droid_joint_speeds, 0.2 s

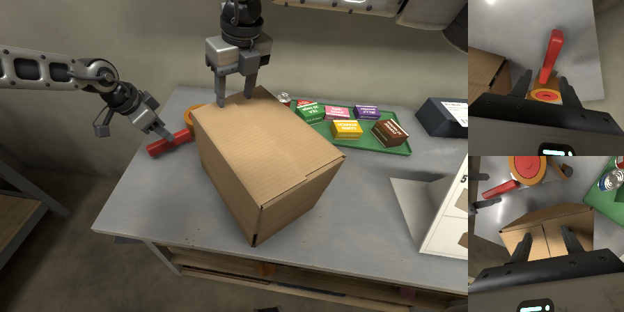R joints 102 20 -96 82 -80 84 37, 504 -53 1028, 7 7 -100, 40 -91 -3, 58. L joints 103 31 -131 81 -57 36 152, 556 133 897, 21 -37 -90, 87 50 0, 54. Torso joints 424. Base. Head -6 50. Camera 116 -8 1293, 64 -7 -77, -11 -99 0

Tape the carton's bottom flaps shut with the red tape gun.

[0.00, 0.00, 0.00, 0.00, 0.00, 0.00, 0.00, 0.47, -0.06, -0.07, 0.02, -0.08, 0.01, -0.02, 0.00, 0.51, 0.000, 0.000, 0.000, 0.00, 0.00, 0.00]
